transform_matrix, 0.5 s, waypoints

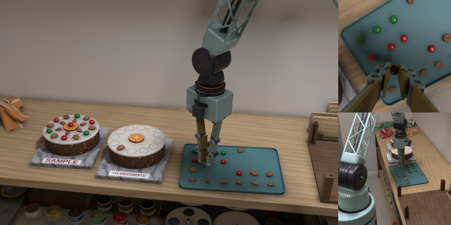R 424 548 62, 1 0 -100, -58 -81 -1, 19. Camera -780 504 883, 87 12 -48, 14 -99 0
matrix: 0.811 -0.585 0.006 0.424 -0.585 -0.811 0.005 0.548 0.002 -0.008 -1.000 0.062; gripper: 0.019

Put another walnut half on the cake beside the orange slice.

matrix: 0.420 -0.907 0.001 0.453 -0.907 -0.420 0.001 0.713 0.000 -0.002 -1.000 0.127; gripper: 0.016
